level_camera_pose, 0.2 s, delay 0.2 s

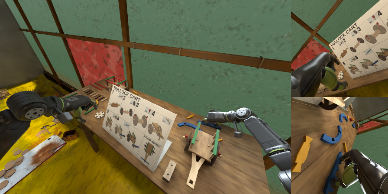R 439 566 480, 18 90 39, -91 0 42, 37, tips 15 11 124, 15 83 126, 6 44 66, -10 40 59, -21 40 53. L -264 355 357, 2 97 25, -42 24 -88, 41, tips 15 -9 124, 15 -85 126, 6 -43 74, -10 -40 66, -22 -39 59. Base. Camera 581, 0 58 81, 100 0 0
R610642370518590539409500542037t500500500i500500500m500500500r500500500l500500500 L434589339502597525458524412041t500500500i500500500m500500500r500500500l500500500 B500500500

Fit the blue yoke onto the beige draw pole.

R610633370518592535412500547022t503529494i503470494m500500498r500501498l500501499 L434589339502597525458523412041t500501500m500500499
